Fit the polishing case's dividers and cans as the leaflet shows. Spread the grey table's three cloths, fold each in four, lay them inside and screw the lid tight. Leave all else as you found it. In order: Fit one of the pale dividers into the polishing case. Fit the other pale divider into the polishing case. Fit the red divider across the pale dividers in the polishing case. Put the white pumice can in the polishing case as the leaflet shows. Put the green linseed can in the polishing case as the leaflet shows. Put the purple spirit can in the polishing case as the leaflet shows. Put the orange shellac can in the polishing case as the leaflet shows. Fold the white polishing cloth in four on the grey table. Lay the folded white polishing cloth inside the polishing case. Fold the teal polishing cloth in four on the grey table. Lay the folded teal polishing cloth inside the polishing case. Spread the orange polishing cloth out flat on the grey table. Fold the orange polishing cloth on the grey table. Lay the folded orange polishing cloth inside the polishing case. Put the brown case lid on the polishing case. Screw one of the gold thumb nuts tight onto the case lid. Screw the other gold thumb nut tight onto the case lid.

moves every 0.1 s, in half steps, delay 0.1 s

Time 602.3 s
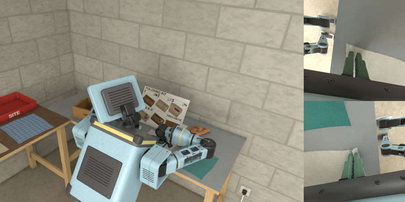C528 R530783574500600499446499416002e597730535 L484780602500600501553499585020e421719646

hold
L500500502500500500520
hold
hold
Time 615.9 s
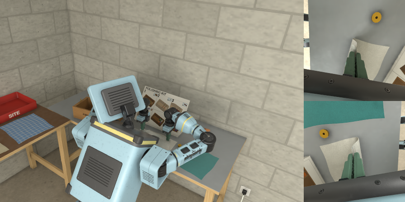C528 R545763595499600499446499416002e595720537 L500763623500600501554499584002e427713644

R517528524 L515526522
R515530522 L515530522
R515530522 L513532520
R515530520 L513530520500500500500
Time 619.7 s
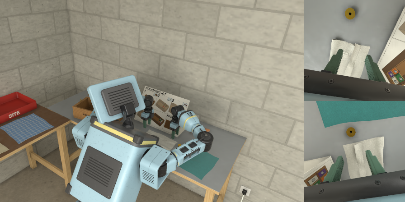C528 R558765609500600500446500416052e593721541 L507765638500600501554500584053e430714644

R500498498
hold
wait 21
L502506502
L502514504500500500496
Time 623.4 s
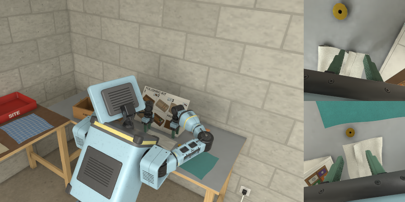C528 R558764609500600499446499416052e593721541 L508780642500600500554500584045e431722645

L500514500
L500510500
L500506500
hold
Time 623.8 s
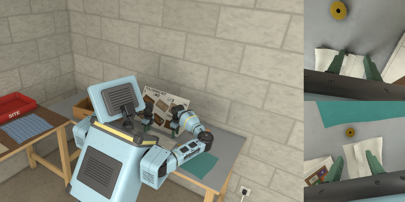C528 R558764609500600499446499416052e593721541 L508782642500600500554500584045e431723645

hold
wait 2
L502502502
L504502506
L506500508
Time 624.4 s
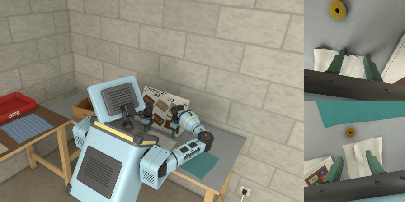C528 R558764609500600499446499416052e593721541 L509783643500600500554500584045e432723645

L506500506
L506500506
L506498506
L504494506
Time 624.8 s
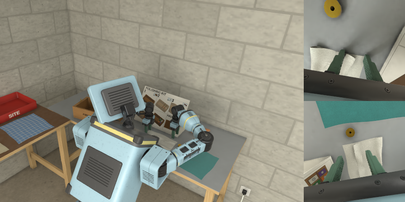C528 R558764609500600499446499416052e593721541 L510782645500600500554500584045e433723645

L504494504
L504494504
L504494504
L504494506
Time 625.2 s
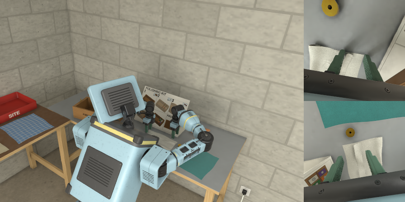C528 R558764609500600499446499416052e593721541 L511781646500600500554500584045e434723645

L504494506
L504494506
L504494504
L504494504
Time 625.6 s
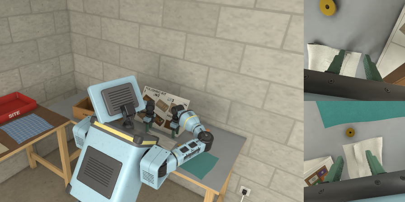C528 R558764609500600499446499416052e593721541 L512780647500600500554500584045e435722645

L504496504
hold
hold
hold
R510496490 L502500502500500500497
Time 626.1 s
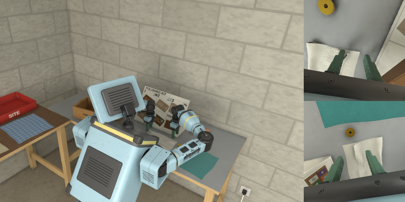C528 R558764609500600499446499416052e593721541 L512779647500600500554500584045e435722644

R523492479 L504500504
R535488467 L506500504
R541486459 L508500504500502500496
R545484453e525490449 L510500502500508500500
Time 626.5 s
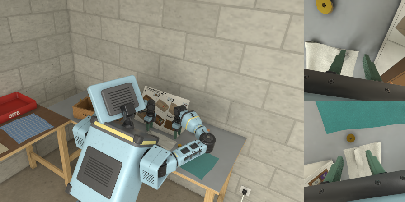C528 R563762603500600500446500416052e598721533 L513779648500600500554500584038e436722644

R547482453 L510500498500516500500
R547484453 L510500492500526500500
R547484453 L512502490500532500500e514496496
R547484453 L512502490500532500500
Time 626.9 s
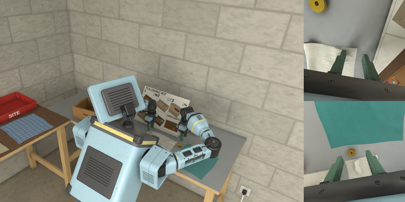C528 R574759593500600500446500416052e603720521 L516779647500600500566500575038e439722643

R547484455 L512500490500532500500
R545484455 L510502490500532500500
R543484455 L512502490500530500500
R537486463 L512502488500522500500
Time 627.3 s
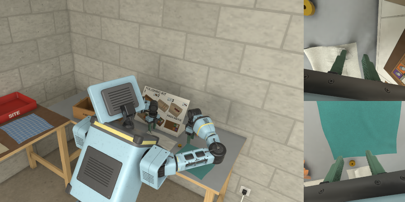C528 R584755583500600500446500416052e605720509 L518780645500600500582500557038e441723643

R529490473 L514500486500514500500
R514496486 L516500488
R504500496 L516500488
L516500488
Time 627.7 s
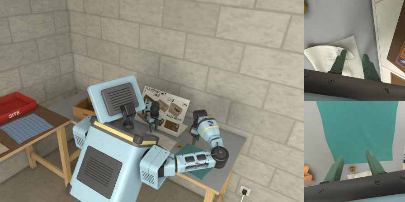C528 R589753578500600500446500416052e606721506 L522780642500600500587500549038e445723642

R500500500 L516500488
L516502488
L516502488
L516500488
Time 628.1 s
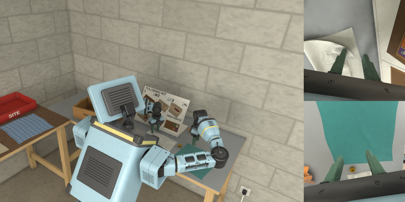C528 R589753578500600500446500416052e606721506 L525780640500600500587500549038e449724640

L516500488e518494492
L516500488e516494492
L516500488e518498492
L516500488e518500492
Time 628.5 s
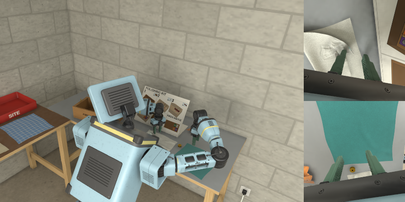C528 R589753578500600500446500416052e606720506 L529780637500600501587500549038e452723639

L518500488
L516500488
L516500488
L516500488
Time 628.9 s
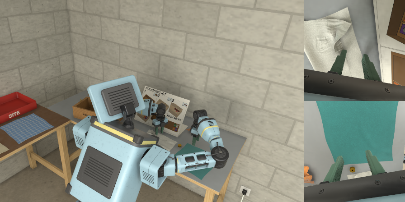C528 R589753578500600500446500416052e606721506 L532780635500600500587500549038e456723637

L516500488
L512500490
L508500494
hold
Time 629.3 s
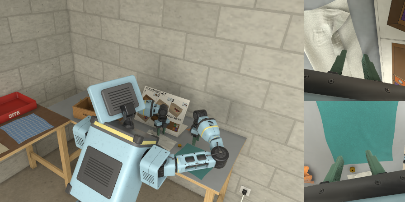C528 R589753578500600500446500416052e606721506 L536780632500600501587500549038e459723635

hold
hold
L498492502498494500500
L496484502498488500500
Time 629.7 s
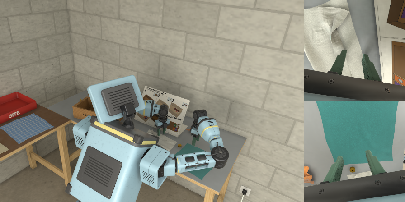C528 R589753578500600500446500416052e606721506 L536779632500600500586500551038e459723635

L490482502500482500500
L486484498500478500500
L482492490500476500500
L478500483500476500500e480490509
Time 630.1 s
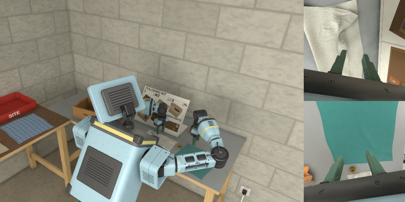C528 R589753578500600500446500416052e606721506 L533776632500600500577500564038e456722637

L474504481500474500500
L476504483500476500500
L484510490500484500500
L494516496
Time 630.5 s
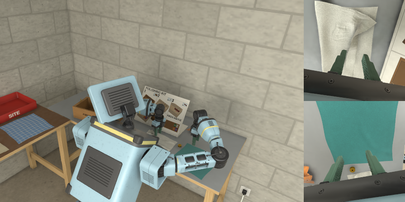C528 R589753578500600500446500416052e606721506 L528778628500600500565500576038e451721639

L498520498
L500520500
L502516502
L504512504
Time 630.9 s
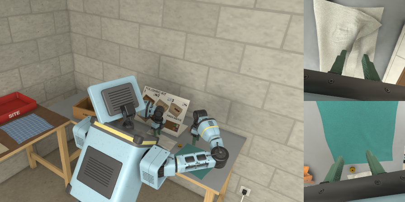C528 R589753578500600500446500416052e606721506 L528782628500600500565500576038e451723639

L504506506
L506502508
L506500508
L506498508
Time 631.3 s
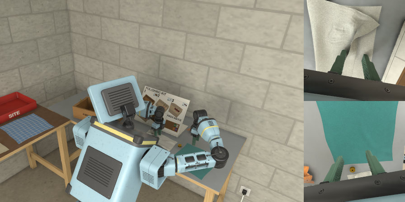C528 R589753578500600500446500416052e606721506 L529783630500600500565500576038e452724639

L506496508500498500500
L504494508
L504492508500500500500
L504492508
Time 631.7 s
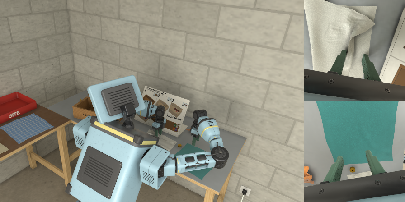C528 R589753578500600500446500416052e606721506 L530781632500600500565500576038e453723638

L504492508
L506492508
L506494510
L506496510
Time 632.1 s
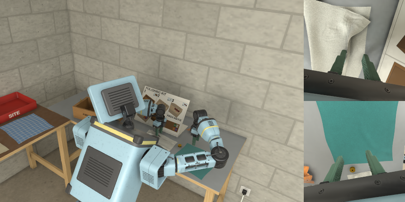C528 R589753578500600500446500416052e606721506 L531780633500600500565500576038e454723638

L508500512
L510502512
L508504512
L508504514
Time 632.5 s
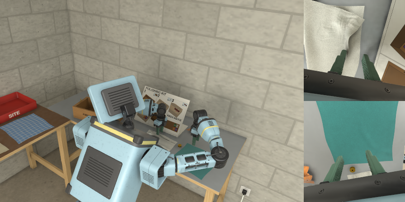C528 R589753578500600500446500416052e606721506 L533780636500600500565500576038e456723637

L508504514
L508504512e510494494
L506504510e508498496
L506504506e504504498
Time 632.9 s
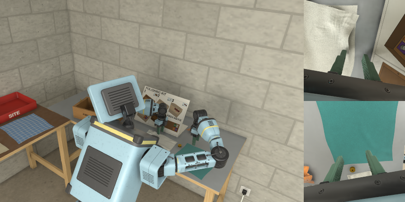C528 R589753578500600500446500416052e606720506 L535780639500600500565500576038e458723636

Re502498498 Le500502500
L502498502
hold
hold
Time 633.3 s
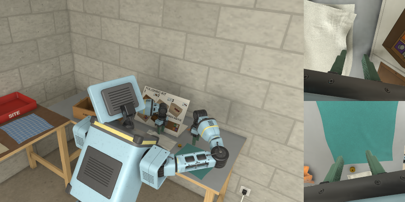C528 R589753578500600500446500416052e606720505 L535781639500600500565500576038e458724636

L498498500
L498492498
L498484496
L496480494
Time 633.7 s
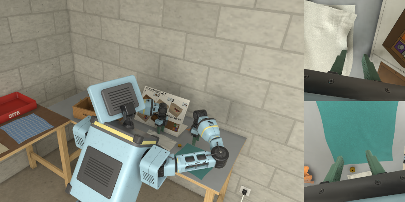C528 R589753578500600500446500416052e606720505 L535779639500600500565500576038e458723636

L496476492500498500500
L496476490500494500500
L496480488498488500500
L498486488498480500503
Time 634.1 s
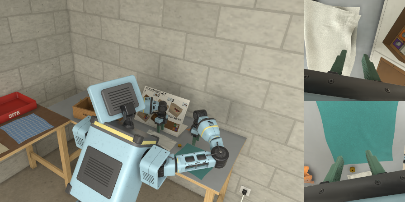C528 R589753578500600500446500416052e606720505 L534774637500600499561500579038e456720636

L498492488500472500500
L498496488500466500500
L498498488500464500500e500492500
L498500486500462500500e498490500
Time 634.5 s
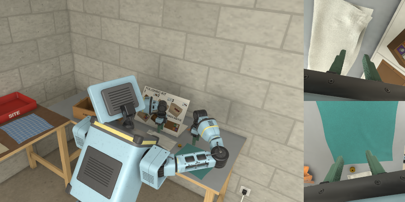C528 R589753578500600500446500416052e606720505 L533773634501600500537500593041e456719636

L498500486500462502500e500492498
L498498488500462502503
L498498486500462500500
L498502486500462500500
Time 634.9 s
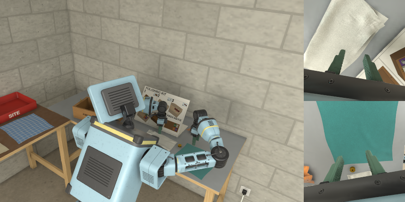C528 R589753578500600500446500416052e606720505 L533773631500600500512500599044e456718636

L498500488500462500500
L498500488500462500500
L498498486500462500500
L498498486500462500503e498488498
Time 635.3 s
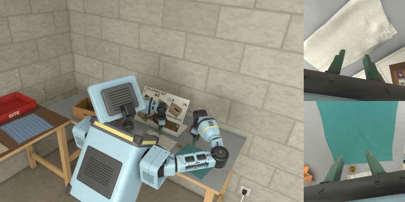C528 R589753578500600500446500416052e606720505 L533773628500600500479500598044e456717636

L498500486500462500500
L498500486500462500500
L498500486500464500500
L498498488500462500503
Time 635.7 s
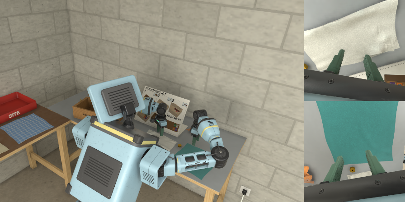C528 R589753578500600500446500416052e606720505 L532773625500600500455500589047e455716636

L498500488500462500500
L498500486500462500500
L498500486500462500500e504488496
L500500486500464500500
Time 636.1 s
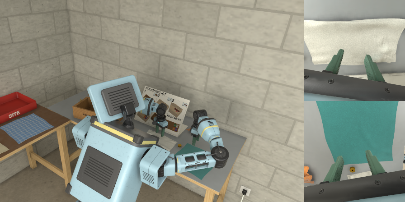C528 R589753578500600500446500416052e606720505 L532773622500600500431500572050e455714636

L500502488500468500500
L498506490500472500503
L498512494500480500500
L500518496500486500500
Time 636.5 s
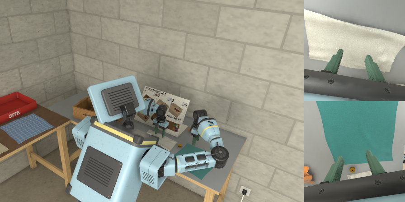C528 R589753578500600500446500416052e606720505 L531774620500600500417500556053e456714635

L500520498
L500520498
L500516500
L500512500
